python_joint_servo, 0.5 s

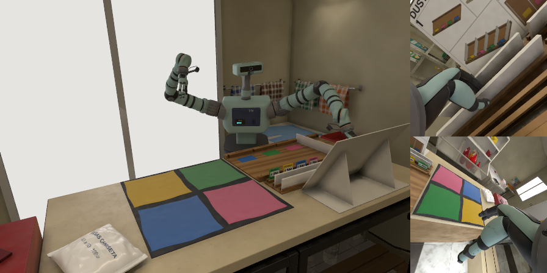R joints 106 85 -43 92 -138 135 164, 441 -332 348, 0 0 -100, 100 0 0, 81, tips 13 -10 103, 18 89 104, 3 90 105. L joints -48 141 25 77 117 -41 62, 547 525 46, 1 -1 -100, -83 -56 0, 22, tips 12 -22 105, 17 -56 106, 3 -57 106. Torso joints 266. Base. Camera 1919 14 589, -94 -15 -31, -15 99 -5
right.servo_j([1.859, 1.482, -0.757, 1.605, -2.410, 2.357, 2.858])
right.gripper.move(0.081)
right.move_thumb(0.013, -0.010, 0.103)
right.move_index(0.018, 0.089, 0.104)
right.move_middle(0.003, 0.090, 0.105)
left.servo_j([-0.838, 2.454, 0.439, 1.338, 2.050, -0.715, 1.079])
left.gripper.move(0.022)
left.move_thumb(0.012, -0.022, 0.105)
left.move_index(0.017, -0.056, 0.106)
left.move_middle(0.003, -0.057, 0.106)
torso.move(0.266)
base.move(0.000, 0.000, 0.000)

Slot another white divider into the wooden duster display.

left.servo_j([-0.843, 2.454, 0.442, 1.333, 2.054, -0.713, 1.073])
left.gripper.move(0.005)
left.move_thumb(0.012, -0.030, 0.105)
left.move_index(0.017, -0.045, 0.106)
left.move_middle(0.003, -0.046, 0.106)
